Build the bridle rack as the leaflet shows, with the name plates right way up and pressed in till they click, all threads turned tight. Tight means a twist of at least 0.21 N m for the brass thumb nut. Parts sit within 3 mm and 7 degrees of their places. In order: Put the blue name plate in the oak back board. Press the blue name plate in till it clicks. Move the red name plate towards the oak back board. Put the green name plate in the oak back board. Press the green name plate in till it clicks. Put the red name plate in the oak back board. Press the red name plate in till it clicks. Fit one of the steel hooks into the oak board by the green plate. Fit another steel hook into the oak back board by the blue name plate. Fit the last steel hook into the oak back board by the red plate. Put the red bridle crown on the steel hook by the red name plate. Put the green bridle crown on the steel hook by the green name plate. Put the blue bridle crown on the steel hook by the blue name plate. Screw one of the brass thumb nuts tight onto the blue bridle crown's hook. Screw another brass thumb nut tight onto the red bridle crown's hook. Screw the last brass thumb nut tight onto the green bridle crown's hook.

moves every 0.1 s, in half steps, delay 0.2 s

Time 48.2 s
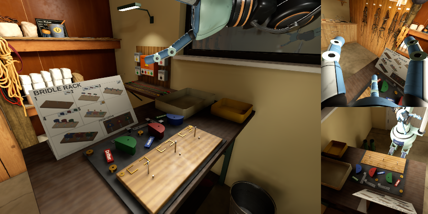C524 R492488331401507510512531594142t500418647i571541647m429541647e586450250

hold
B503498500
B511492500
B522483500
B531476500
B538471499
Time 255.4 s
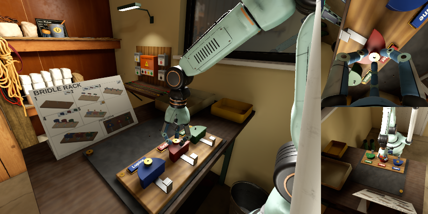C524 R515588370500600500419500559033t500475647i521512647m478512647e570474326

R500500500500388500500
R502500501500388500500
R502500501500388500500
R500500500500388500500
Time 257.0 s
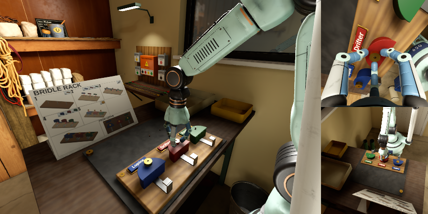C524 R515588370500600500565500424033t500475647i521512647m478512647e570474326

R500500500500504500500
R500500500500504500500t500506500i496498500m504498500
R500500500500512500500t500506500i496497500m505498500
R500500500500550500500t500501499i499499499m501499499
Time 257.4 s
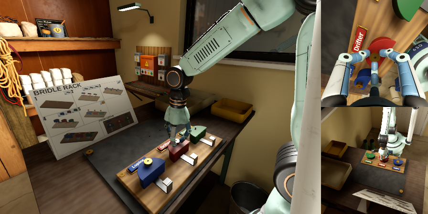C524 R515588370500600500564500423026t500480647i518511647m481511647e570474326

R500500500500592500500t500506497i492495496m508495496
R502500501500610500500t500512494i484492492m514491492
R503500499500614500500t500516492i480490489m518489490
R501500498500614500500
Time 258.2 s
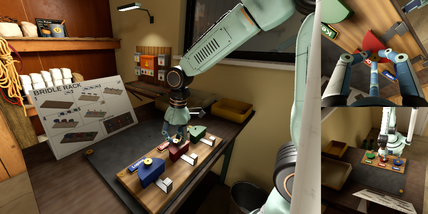C524 R515588370500600500442500419020t500483646i517509646m484509646e570474326

R498498499500614500500
R498498499500614500500
R498498499500614500500
R498498499500612500500
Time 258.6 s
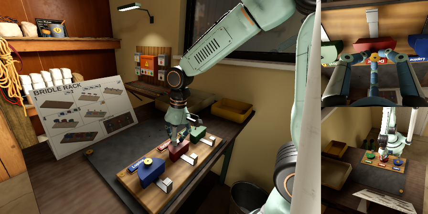C524 R515588370500600500401500490020t500482646i517509646m484509646e570474326

R498498499500614500500
R497498501500614500500
R497498501502612501500
R497498501502612501500i479493489m515490491
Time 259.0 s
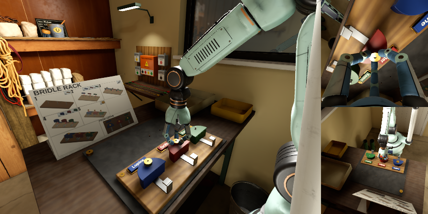C524 R515588370500600500426500568020t500482646i517508646m484509646e570474326

R497498501500614500500i479497490m514487491
R499498502500614500500i478500490m512484491
R499498502502608501500i478502490m511482490
R499498502502568501500i477504491m510480491
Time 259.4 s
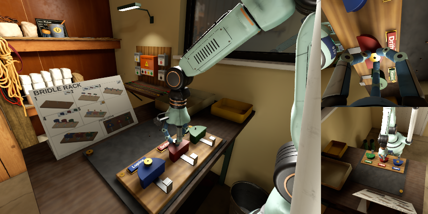C524 R515588370500600500502500600020t500483646i518502645m487514646e570474326

Ri477506491m509478491
Rt501514493i476507491m508476490
hold
R501498503500508500500t501514493i476508491m508474490
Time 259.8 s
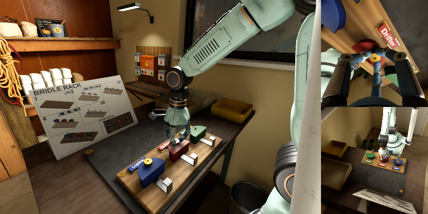C524 R515588370500600500540500592020t500483646i518501645m488515646e570474326

R501498503500540500500
R501498503500568500500
R502498501502554501500
hold
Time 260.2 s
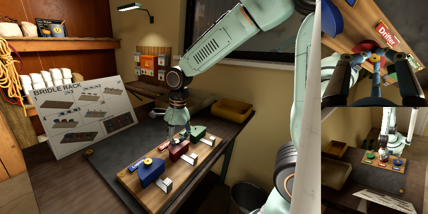C524 R515588370500600500557500582020t500483646i517501645m487515646e570474326

R504498500500506500500
Rt501515493i479510492m509474489
Rt501511495i485505494m510481491
Rt500504498i495501498m503494498
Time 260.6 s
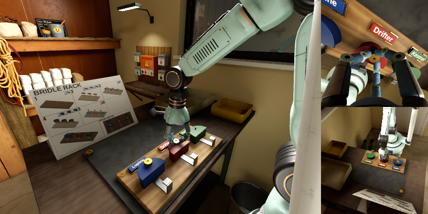C524 R514588370500600500569500572019t500483646i515500644m486516646e570474326

Rt500499500i501501500m499500500
Rt500497500i502502500m497501500
Rt500496500i503504500m494502500
Rt500494500i506508501m492500500
Rt500494500i505512502m493497501
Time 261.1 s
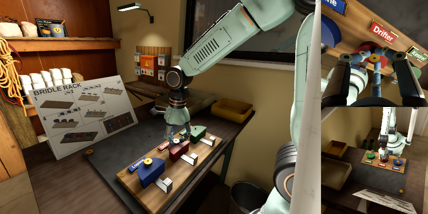C524 R515588370500600500570500572024t500480646i519499645m486517646e570474326

Rt500497500i503512501
Ri500506501m498497500
Rm500498500
hold
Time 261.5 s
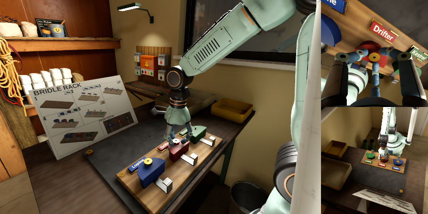C524 R515588370500600500570500572036t500474646i524511646m478515647e570474326

Rm500499500
hold
R498496499t500499500i500501500m499500500
R496476500500498500500
R487458500501492503500
R451464500509474509500
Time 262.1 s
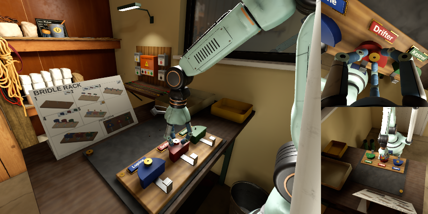C524 R515587370500600500570500572036t500474646i523513647m477513647e570474326

R415484501516456517500
R393500501524446525500
R388506501532442531500
R389510499536442535500
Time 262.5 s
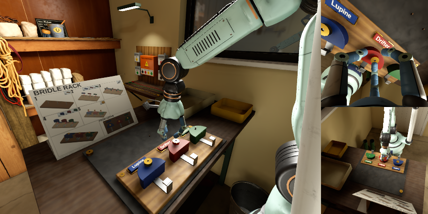C524 R505581370493600506556499583037t500473646i523514647m477513647e571474325

R389512499536444531500
R386514500529444518500
R384514501521446502500
R385516504515446487500
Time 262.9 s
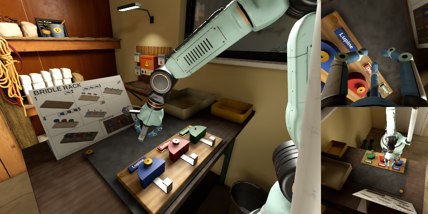C524 R480582371466592522518484597037t500473646i523514647m477513647e566475328

R383516503508444475500
R381516507501444462500
R382516505496446458500
R394514504492450461500
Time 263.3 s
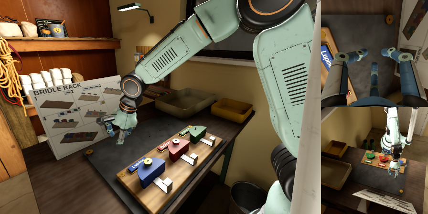C524 R455585371466592517476474594037t500473646i523514647m477513647e546483335

R409510505491456464500
R428508503493464474500
R444508501494472484500
R468506502497484492500
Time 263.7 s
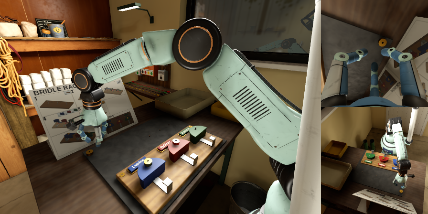C524 R433589372492600503438492578037t500473646i523514647m477513647e518505341

R488508503
hold
R502502501
R500502500
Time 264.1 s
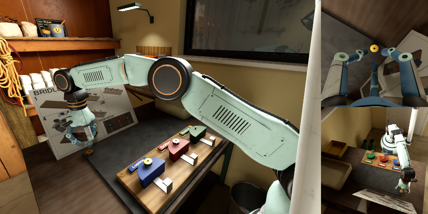C524 R425591372500600500427500569037t500473646i523514647m477513647e507520343

hold
hold
R500516500
R502534501500502500500
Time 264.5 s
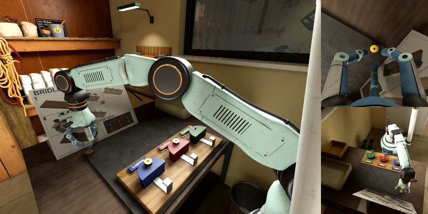C524 R425591372500600500428500569037t500473646i523514647m477513647e507520343

R502544501
R500542500
R500538500
R500532500
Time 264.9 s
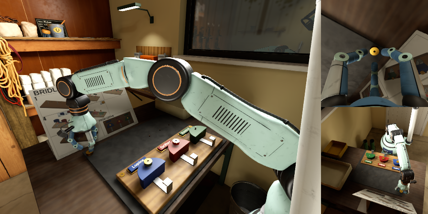C524 R425597372500600500428500570037t500473646i523514647m477513647e506521343

R500518500
hold
hold
Rt500506500i495497500m505497500
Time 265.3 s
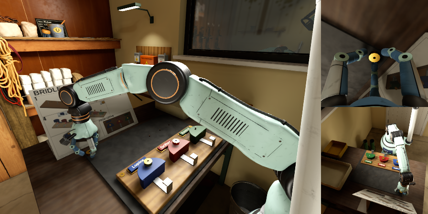C524 R425604372500600500428500570037t500473646i523514647m477513647e506522343

Rt500511500i491495500
Rt500507500i496497500
Rt500505500i495497500m505497500
Rt500501500i499499500m503498500
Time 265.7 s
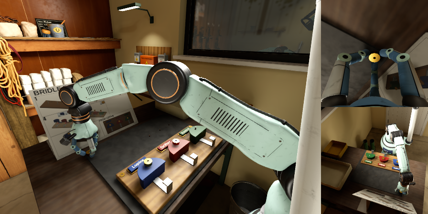C524 R426604372500600500428500570026t500480647i518511647m481511647e506522343

Rt500504499i494496498m505497498
Rt500507497i491494495m508496496
hold
R500496500m507496496
R502476501500498500500t500507497i491496496
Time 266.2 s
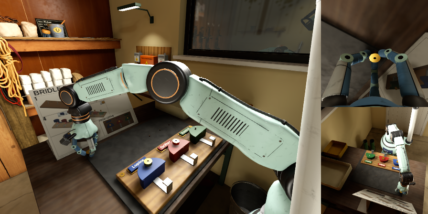C524 R425604372500600500428500570022t500482647i517509647m483510647e506522343

R510454503501494503500m508495496
R537440507505478509500
R565438512509460513500i491495496
R589444519515446520500i491494495m509495495
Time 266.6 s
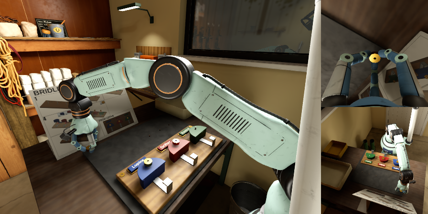C524 R427598372498600501425498567022t500482647i516510646m482510646e507519343

R603458521522440524500t500508496i489494495m510494495
R610470520529436523500
R611478519533436518500
R610482520537438511500
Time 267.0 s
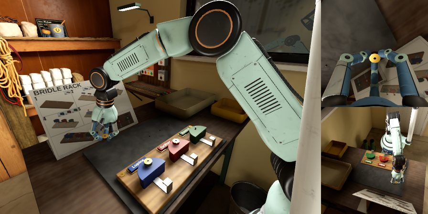C524 R446587377480597510407478530021t500482646i516509646m483510646e529494341

R610486520538438505500
R610488520538438496500
R609490522537440487500
R609492522535440479500
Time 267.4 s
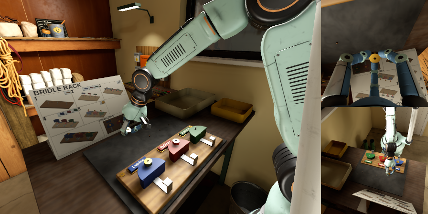C524 R469583381464590523408469478021t500482646i516509646m483510646e554479334

R607492523527442471500
R608492526517440461500
R606494525507440454500
R603496526498438454500
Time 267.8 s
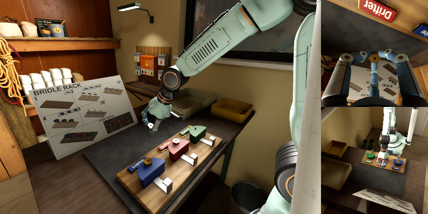C524 R493580386467590528425493435021t500482646i516509646m483510646e569474326

R605496527492436456500
R607496528488434461500
R603498526485434466500
R597500525484438474500
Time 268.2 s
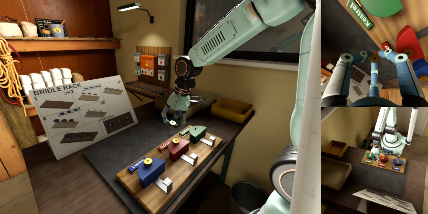C524 R516580392486598515464509407021t500482646i516509646m483510646e572473324

R587500522485444481500
R565500516490458488500
R546502511495470493500
R523504507497484496500
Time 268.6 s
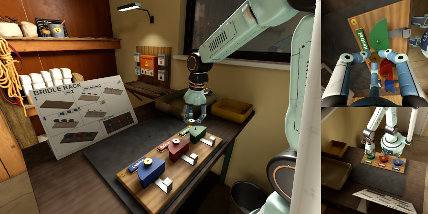C524 R537579396498600502508502400021t500482646i516509646m483510646e571474326

R507506504
R500506500
R498504499
R500502500
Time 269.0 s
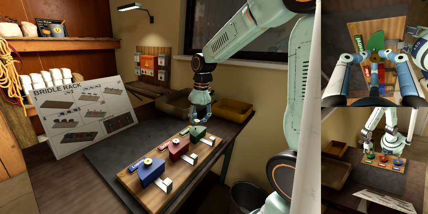C524 R541580397500600500518500402021t500482646i516509646m483510646e570474327

R500502500
hold
hold
hold
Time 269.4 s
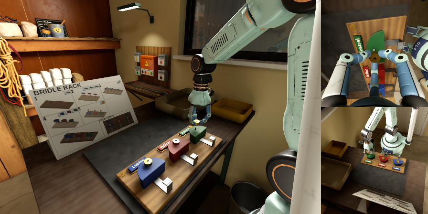C524 R541581397500600500518500402021t500482646i516509646m483510646e570474328

R503512504
R504522506
R500520504
R496512498
R496510498
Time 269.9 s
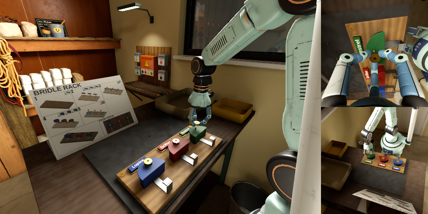C524 R542584398500600500518500402021t500482646i516509646m483510646e569475329

R498508499
R500504500
hold
hold
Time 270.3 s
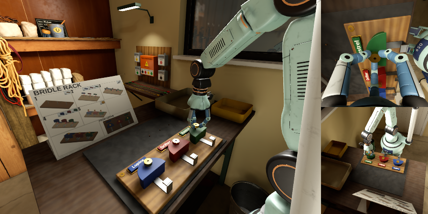C524 R541586397500600500518500402021t500482646i516509646m483510646e569475330

R500504500
R500508500
R500508500
R500504500500508500500
R500502500500546500500
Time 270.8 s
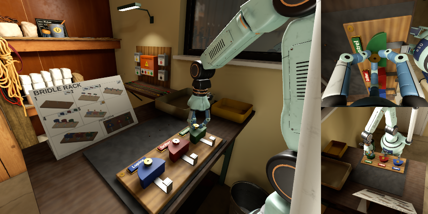C524 R541587397500600500518500402021t500482646i516509646m483510646e568475331

R501502498500588500500
R501500498500608500500
R501500498500612500500
R500502500500612500500
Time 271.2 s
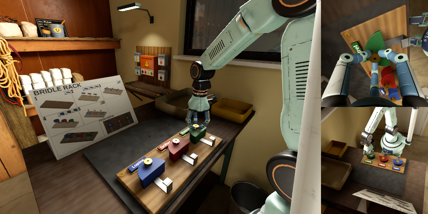C524 R541588397500600500484500401021t500482646i516509646m483510646e568475331

R500502500500612500500
R500500500500612500500
R500500500500614500500
R500502500500614500500
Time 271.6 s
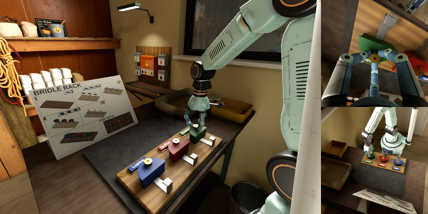C524 R541588397500600500416500445021t500482646i516509646m483510646e568475331

R500500500500612500500i488495494m509493496
R498500499500612500500
R498502499500612500500
R499500502500612500500
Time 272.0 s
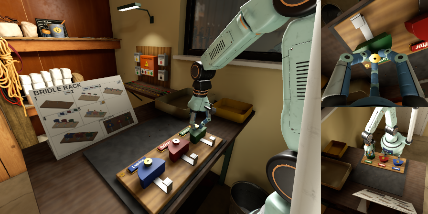C524 R541588397500600500403500526021t500482646i517509646m483511646e569475331

R499500502500612500500
R499502502500612500500
R500500500500614500500i487497495m508493496
R500500500500614500500
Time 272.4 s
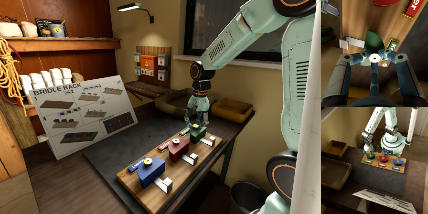C524 R541588397500600500454500589021t500482646i516508646m483510646e568475331

R499502502500612500500
R501502503500612500500
R502500501500612500500
R502500501500614500500
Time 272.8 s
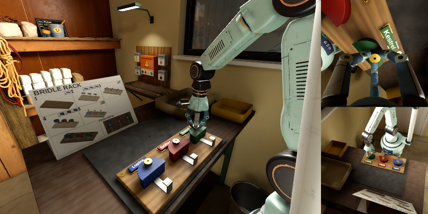C524 R541588397500600500536500593021t500482646i516509646m482510646e568475331

R502502501500612500500
R502502501500612500500
R500500500500612500500
R500500500500612500500
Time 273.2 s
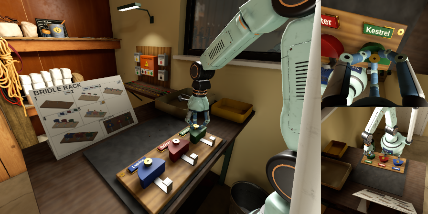C524 R541588397500600500593500536021t500482646i516509646m482509646e568475331

R502502501500612500500
R502502501500612500500
R500500500500604500500i489495494m510494495
R500500500500566500500
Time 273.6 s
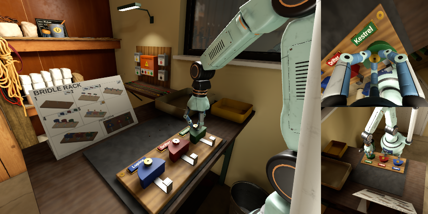C524 R541588398500600500589500455021t500482646i515509646m482509646e568475331

R500502500500526500500
hold
hold
R500500500500498500500t500506498i492497497m507495497
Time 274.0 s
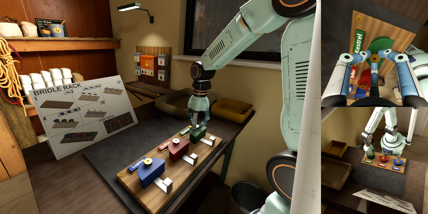C524 R541588398499600500556500417021t500482646i516509646m482510646e568475331

R498500499500488500500t500502499i497499499m503498499
R498500499501450498500t500499500i501500500m499501500
R498502499501410498500t500497500i503501500m497502500
R498502499500392500500t500496500i504501500m496503500
